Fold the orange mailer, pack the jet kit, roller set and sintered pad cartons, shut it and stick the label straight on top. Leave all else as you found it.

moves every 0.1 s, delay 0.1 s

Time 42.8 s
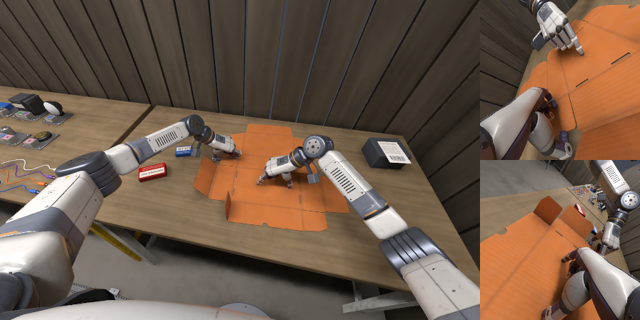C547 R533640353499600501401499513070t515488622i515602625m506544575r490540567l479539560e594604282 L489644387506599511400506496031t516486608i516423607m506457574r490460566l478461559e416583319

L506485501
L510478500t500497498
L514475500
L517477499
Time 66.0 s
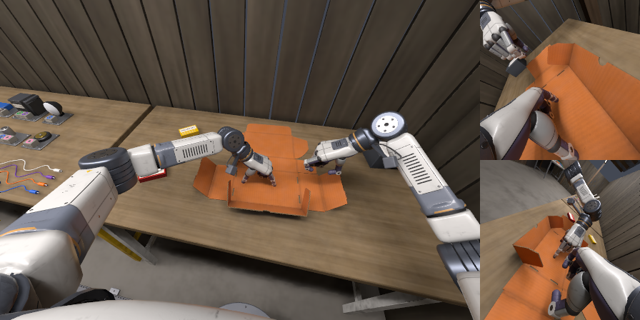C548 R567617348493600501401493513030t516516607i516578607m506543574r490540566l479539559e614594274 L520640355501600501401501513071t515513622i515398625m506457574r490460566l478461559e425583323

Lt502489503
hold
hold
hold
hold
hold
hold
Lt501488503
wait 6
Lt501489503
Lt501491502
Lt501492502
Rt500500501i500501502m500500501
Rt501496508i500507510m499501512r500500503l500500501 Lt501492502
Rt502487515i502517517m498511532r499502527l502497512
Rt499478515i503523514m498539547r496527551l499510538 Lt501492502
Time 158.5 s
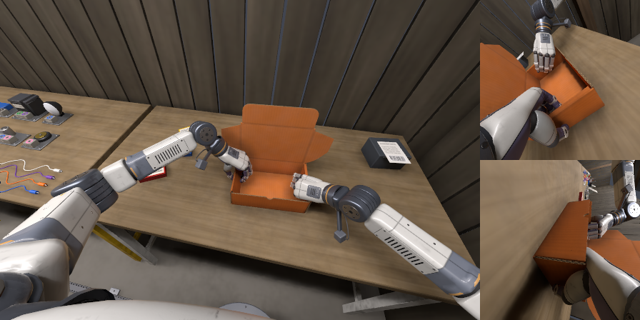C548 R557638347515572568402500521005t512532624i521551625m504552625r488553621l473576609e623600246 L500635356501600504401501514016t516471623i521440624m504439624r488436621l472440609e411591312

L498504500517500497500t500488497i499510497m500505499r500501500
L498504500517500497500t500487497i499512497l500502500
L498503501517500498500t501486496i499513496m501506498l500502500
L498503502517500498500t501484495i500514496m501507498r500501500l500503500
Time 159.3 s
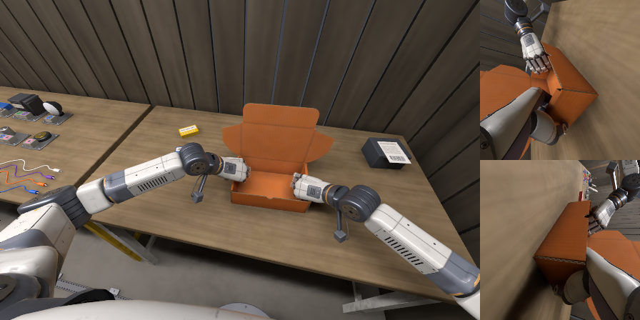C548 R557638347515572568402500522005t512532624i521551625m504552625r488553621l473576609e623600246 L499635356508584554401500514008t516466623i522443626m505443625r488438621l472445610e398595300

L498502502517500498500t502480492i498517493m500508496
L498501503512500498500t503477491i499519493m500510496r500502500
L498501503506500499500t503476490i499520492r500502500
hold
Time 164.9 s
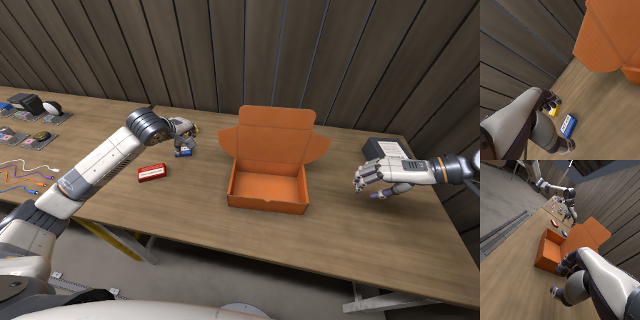C548 R587603321476597509410474536026t515526624i521568625m504568625r487568622l472570609e640570232 L452610378489598519469515406075t515498624i521408625m504408625r488408621l472406607e393594294

L485504523494484495500
L486506522494484495500
L487509521495484494500
L487513521495484494500
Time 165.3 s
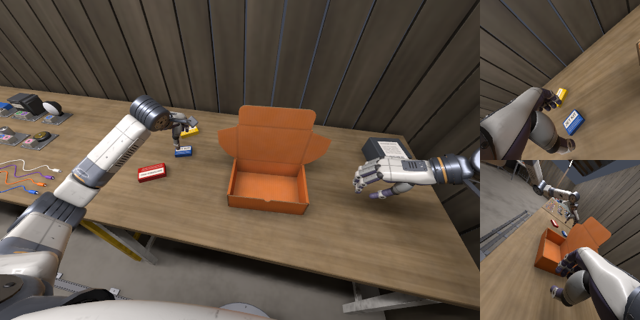C548 R587603321476597509410474536026t515526624i521568625m504568625r487568622l472570609e640570232 L446612388494600507494507400075t515498624i521408625m504408625r488408621l472406607e399595300

L487521521495486496500
L488525520497490497500
L492518512498495498500
hold
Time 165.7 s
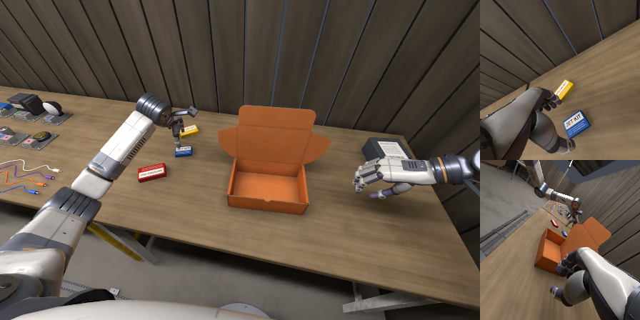C548 R586603321476597510410474536026t515526624i521568625m504568625r487568622l472570609e640570232 L441621396500600500512500401075t515498624i521408625m504408625r488408621l472406607e404597302

hold
hold
L500501500
hold
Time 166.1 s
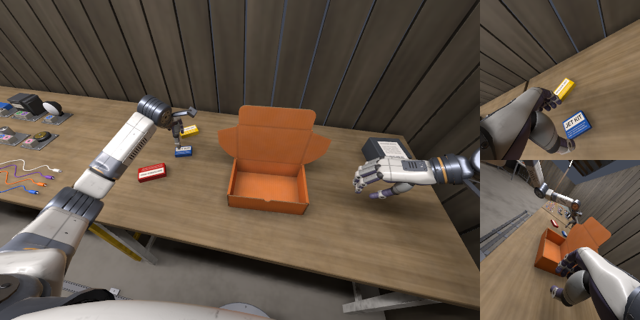C548 R587603321476597510410474536026t515526624i521568625m504568625r487568622l472570609e640570232 L441621396500600500513500401075t515498624i521408625m504408625r488408621l472406607e404597303

R499499499
R499499498
hold
hold
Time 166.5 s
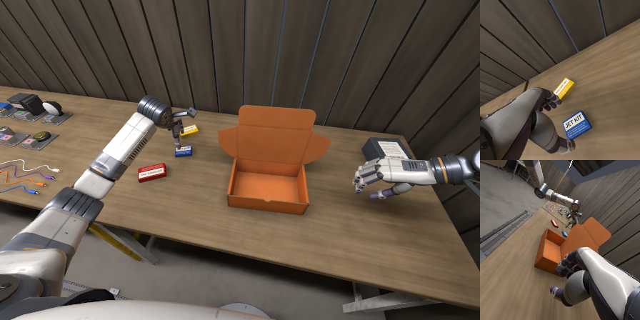C548 R586603320476597510410474536026t515526624i521568625m504568625r487568622l472570609e640570232 L441622396500600500513500401075t515498624i521408625m504408625r488408621l472406607e404597303

hold
L500522501t500495500i500505500m500505500r500506500l500510502
L500542501
L500544501500499500500t500495500i500505500m500505500l500509501e502511491
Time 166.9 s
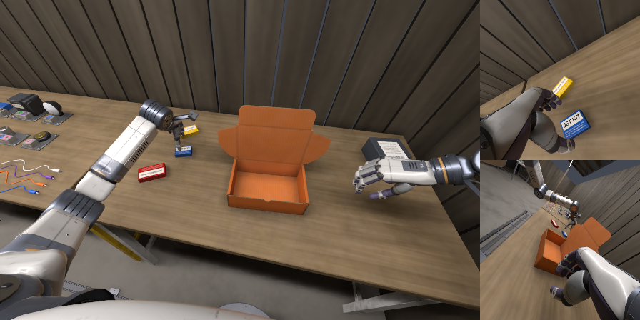C548 R586603320476597510410474536026t515526624i521568625m504568625r487568622l472570609e640570232 L441631397500600500513500401068t515495624i521412625m504412625r488412621l473414609e405600301

L500531501t500495500i500505500m500505500r500505500l500505500
L500516500t500495500i500505500m500505500r500505500l500505500
Li500505500m500505500r500505500l500505500
Lt500496500i500505500m500505500r500505500l500505500
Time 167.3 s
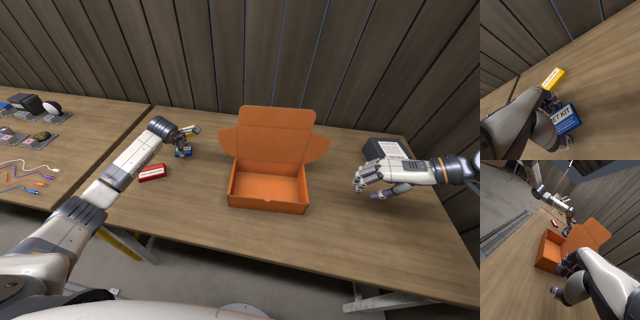C548 R586603320476597510410474536026t515526624i521568625m504568625r487568622l472570609e640570232 L441639397500600500514500401057t515489624i521417625m504417625r488418621l473421609e406602299

L500500500t500496500i500505500m500505500r500505500l500505500
Lt500496500i500505500m500505500r500505500l500505500
Lt500496500i500505500m500505500r500505500l500505500
Lt500496500i500505500m500505500r500505500l500505500
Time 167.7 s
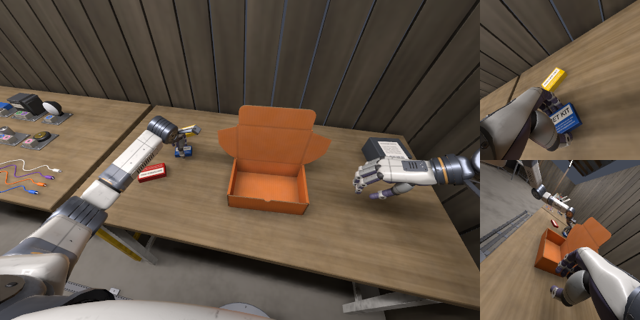C548 R586603320476597510410474536026t515526624i521568625m504568625r487568622l472570609e640570232 L441639397500600500514500401047t515485624i521423625m504423625r488424621l473427609e406602299

Lt500501500i500505500m500505500r500505500l500505500
Lt500498500i500501500m500501500r500499500l499500500
Lt500493499i500502499r499500500l500498500
Lt500487498i500503499m500500499
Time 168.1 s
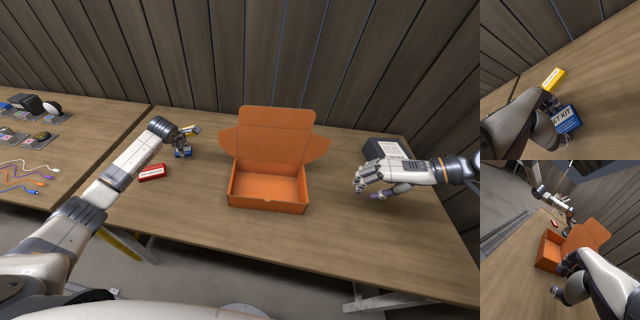C548 R586603320476597510410474536026t515526624i521568625m504568625r487568622l472570609e640570232 L441639397500600500514500401045t515486624i521425625m504425626r487425622l472429609e406602299

L500499500t500486498i500505499m500502499r500501500
L500492500t500488499m500503499r501502500
L500483500i500508499m500505499l500501500
L500471500
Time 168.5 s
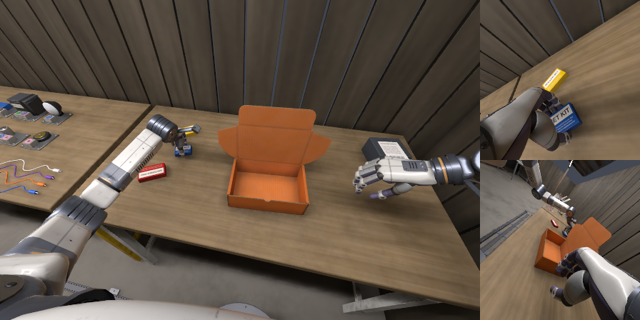C548 R586603320476597509410474536026t515526624i521568625m504568625r487568622l472570609e640570232 L441636397500600500514500401043t515483624i521425625m504425625r488425622l473428609e405601300

L500460500
L500454500
L500457500
L500474500
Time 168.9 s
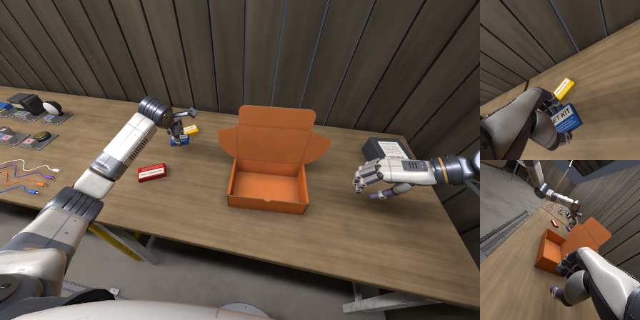C548 R586603320476597510410474536026t515526624i521568625m504568625r487568622l472570609e640570232 L441617397500600500514500401043t515484625i521426625m504426625r488426622l473429609e404595304

L500491500
hold
hold
hold
hold
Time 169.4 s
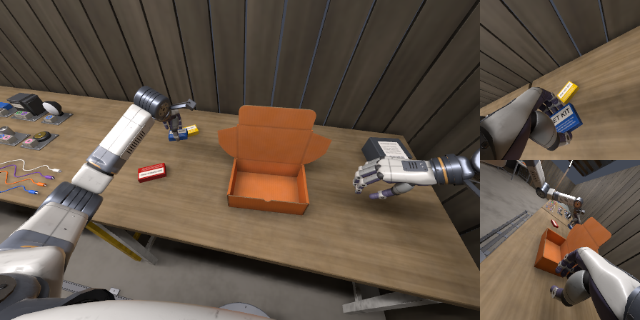C548 R586603320476597510410474536026t515526624i521568625m504568625r487568622l472570609e640570232 L441615397500600500514500401043t515484625i521426625m504426625r488426622l473429609e404594305

L500500499
hold
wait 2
L506493486500508500500
L513487472500516500500
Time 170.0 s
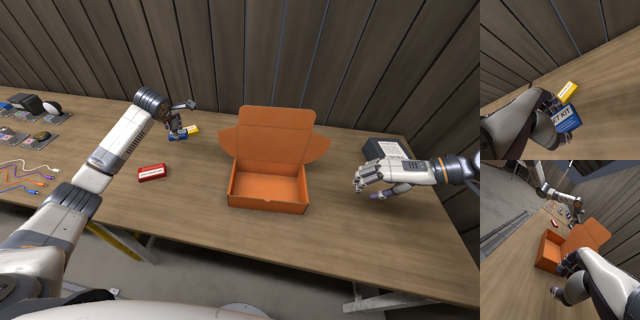C548 R586603320476597510410474536026t515526624i521568625m504568625r487568622l472570609e640570232 L441615396500600500514500401043t515484625i521426625m504426625r488426622l473429609e404594304

L516487465500519500500
L516491465500519500500
L516495465500519500500
L517498464499519500500
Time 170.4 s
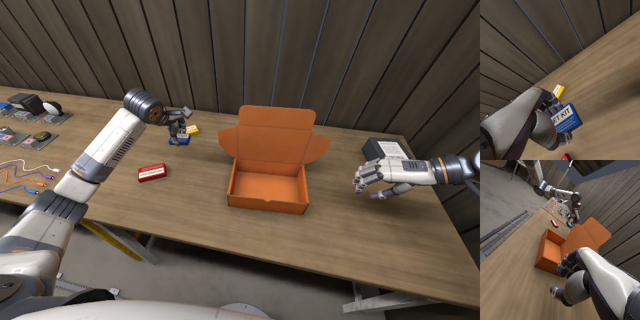C548 R586603320476597510410474536026t515526624i521568625m504568625r487568622l472570609e640570232 L448610381500600501484501401043t515484625i521426625m504426625r488426622l473429609e395594297

L517499464499519500500
L517499464500519500500t501487498i499506499m501503499r500502499
L517499465500518499500
L518499465499518499500
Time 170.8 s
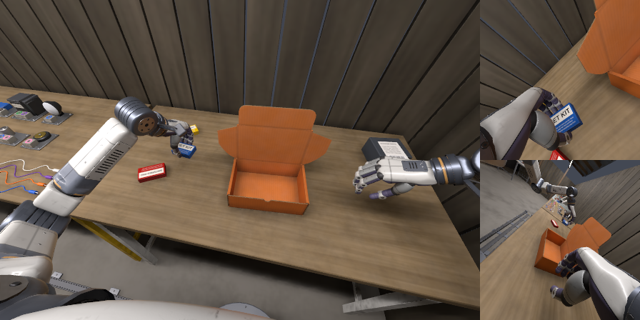C548 R586603320476597510410474536026t515526624i521568625m504568625r487568622l472570609e640570232 L455610366499600501457501410043t516484625i521426625m504426625r488426621l473429609e389594290

L520498468499519500500
L525499470499519500500
L530499477500519500500
L535499485500519500500
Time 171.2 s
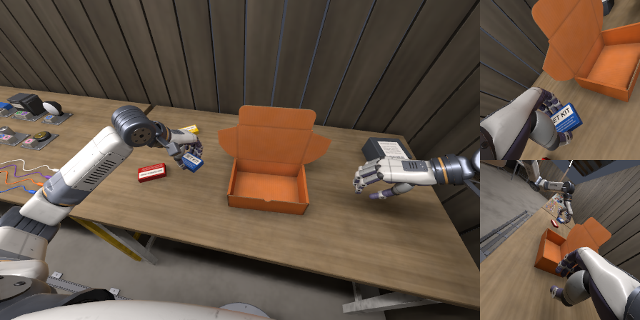C548 R586603320476597510410474536026t515526624i521568625m504568625r487568622l472570609e640570232 L465609352500600500434500425043t516484624i521426625m504426625r488426621l473429609e389594290

L538499492499518500500
L538499496499518500500
L539499497500518499500
L539500497500518499500t499488498i500506499r500501500
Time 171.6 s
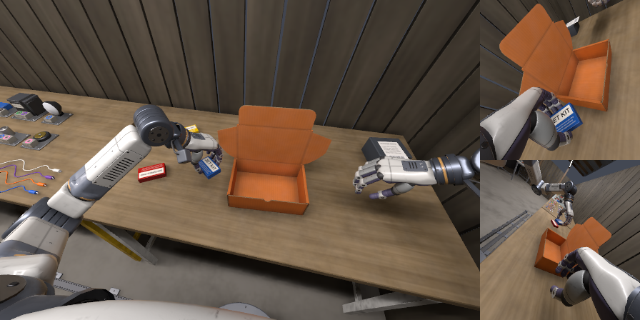C548 R586603320476597509410474536026t515526624i521568625m504568625r487568622l472570609e640570232 L481609348500600500415500447043t516484624i521426625m504426625r488426621l473429609e400597299

L539500498500519500500
L540499498500519500500
L539499498500518500500
L539499497500518500500
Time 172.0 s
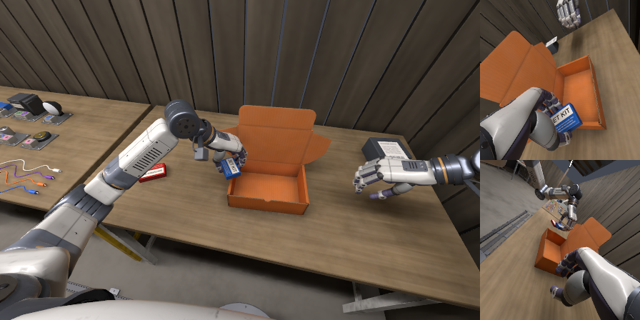C548 R586603320476597509410474536026t515526624i521568625m504568625r487568622l472570609e640570232 L498608347500600500404500472043t515484624i521426625m504425625r487426621l473429609e414598308

L539499497500519500500
L540499498500518499500
L542499498500517499500
L544500497500515500500
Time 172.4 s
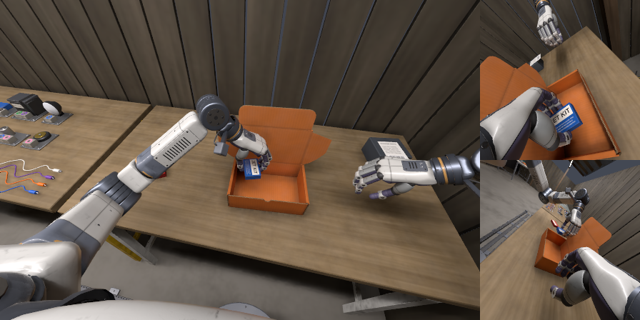C548 R586603320476597509410474536026t515526624i521568625m504568625r487568622l472570609e640570232 L516608346500600500400500500043t515484624i521426625m504425625r487426621l473429609e430596316

L547505497500510500500
L546514498500505500500
L532531501
L516545504
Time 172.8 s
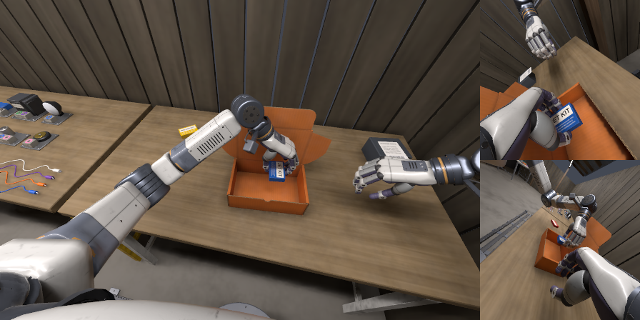C548 R586603320476597509410474536026t515526624i521568625m504568625r487568622l472570609e640570232 L535612345499600500401499513043t515484624i521426625m504425625r487426621l473429609e445596318

L505553505
L500551505
L499535502
L500518500
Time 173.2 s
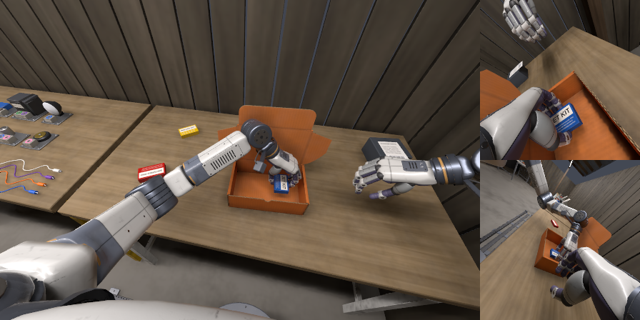C548 R586603320476597510410474536026t515526624i521568625m504568625r487568622l472570609e640570232 L538634347499600499401499513043t515484624i521426625m504425625r487426621l473429609e446603313

L500509500
L500508500
L500505500
hold
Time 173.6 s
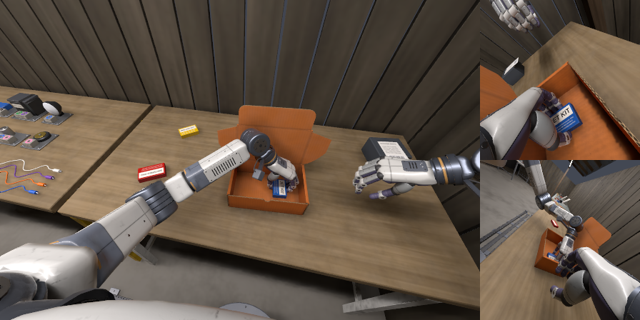C548 R586603320476597510410474536026t515526624i521568625m504568625r487568622l472570609e640570232 L538638347500600500401500513043t515484624i521426625m504425625r487426621l473429609e446604312

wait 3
Lt500494500i500503500m500502500r500501500
Lt500499500i500501500m500501500r500501500
Lt500502500i500498500m500498500r500498500l500498500
Lt500504500i500496500m500496500r500495500l500495500
Lt500509500i500489500m500488500r500488500l500485500
Lt500516500i500482500m500482500r500483501l500478498
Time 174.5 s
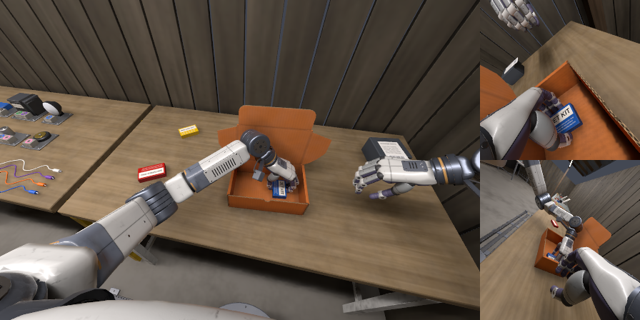C548 R586603320476597510410474536026t515526624i521568625m504568625r487568622l472570609e640570232 L538638347500600500401500513050t515487625i521422625m504422625r487422621l473426609e446604312

Lt500513500r500485500
Lt500507500
Ll500497499
hold
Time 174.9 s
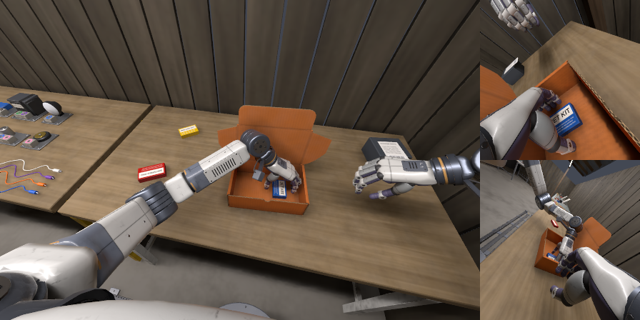C548 R586603320476597510410474536026t515526624i521568625m504568625r487568622l472570609e640570232 L538638347500600500401500513080t515501625i521406625m504406625r487406622l473405607e446604312

L500489499
L500467498
L499451497
L498447495
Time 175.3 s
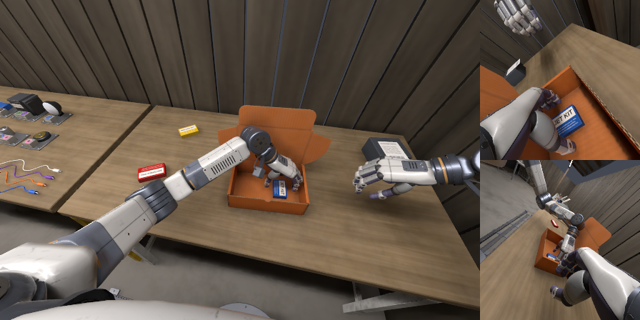C548 R586603320476597509410474536026t515526624i521568625m504568625r487568622l472570609e640570232 L538632347500600500401500513080t515501625i521406625m504406625r487405622l473404607e446602313

L492451496500496500500
L483459498500489499500
L472472500499484499500
L463486501498483498500
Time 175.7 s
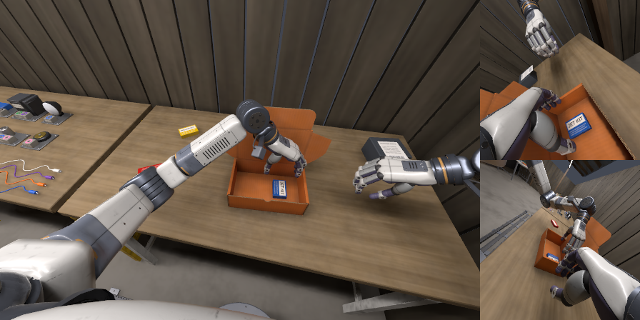C548 R586603320476596510410474536026t515526624i521568625m504568625r487568622l472570609e640570232 L532609345501600500400501502080t515501625i521406625m504406625r487405622l473404607e439596317

L458496502499483498500
L457500503499482499500
L457501503499482499500
L457502503499482499500
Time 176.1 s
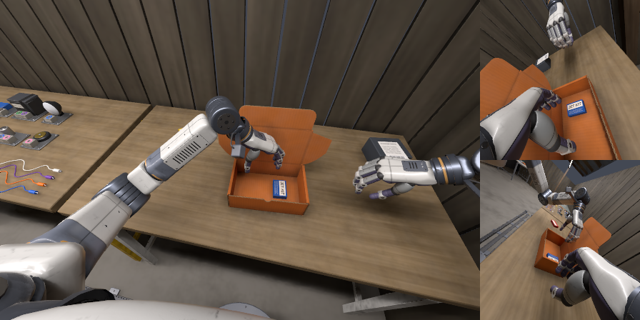C548 R586603320476596510410474536026t515526624i521568625m504568625r487568622l472570609e640570232 L515607346503600499403503475080t515501625i521406625m504406625r487405622l473404607e422599311

L457502503499482499500
L457502503498482499500
L457502502499483499500
L457501502499483499500
